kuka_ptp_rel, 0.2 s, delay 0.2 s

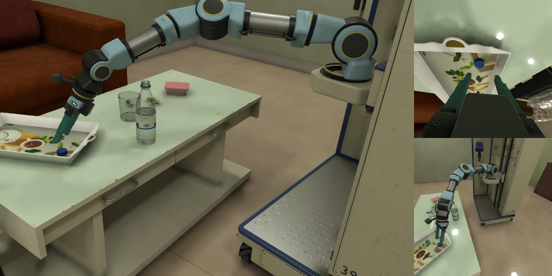R joints 61 83 52 50 -73 41 -135, 776 -690 74, 37 -31 -88, 80 59 13, 55. Torso joints 392. Camera 1264 295 630, -67 -57 -47, -67 74 6

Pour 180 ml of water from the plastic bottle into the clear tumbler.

PTP_REL {A1 1.61, A2 -2.21, A3 0.35, A4 3.85, A5 0.94, A6 -0.51, A7 8.33}
GRIP(66.1)
